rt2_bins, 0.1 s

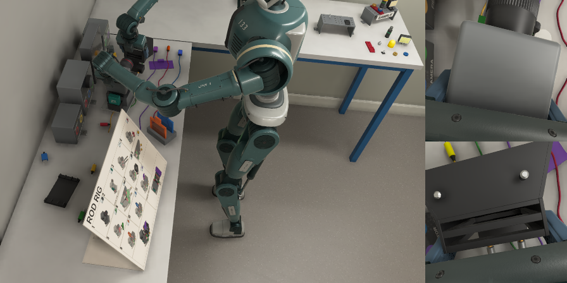R 526 -167 109, -4 -38 -93, -98 18 -2, 89. L 562 25 102, -8 -45 -89, -99 17 0, 82. Base. Camera 244 1196 1226, -5 -63 -77, -99 -5 10

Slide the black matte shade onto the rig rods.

0 129 133 128 129 128 128 77 128 128 128 128 128 128 95 128 128 128
